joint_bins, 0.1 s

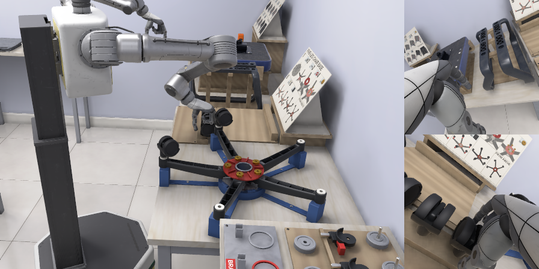R joints 85 30 -106 111 -139 91 -43, 523 -86 850, 12 -6 -99, 90 -42 14, 50, tips 11 5 134, 16 95 136, 7 47 80, -11 44 71. L joints 106 119 -119 131 71 -43 40, 486 521 1092, 0 0 -100, -100 0 0, 53, tips 11 -4 134, 17 -98 136, 7 -47 80, -11 -44 71. Torso joints 762. Base. Camera -138 -1511 1620, 36 81 -46, 92 -39 4

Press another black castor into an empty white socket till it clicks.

128 128 128 128 128 128 128 115 128 129 128 128 126 128 128 128 128 128 128 128 128 128 128 128 128 128 128 130 128 128 128 128 128 128 128 128 128 128 128 128 128 128 128 128
